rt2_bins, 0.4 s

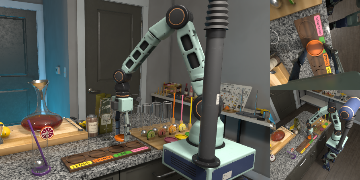R 369 183 1014, 0 0 -100, -100 1 0, 71. Base. Camera -521 728 1397, 81 -56 -16, -57 -82 2

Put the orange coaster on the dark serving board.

0 139 198 130 128 128 128 132 128 128 128
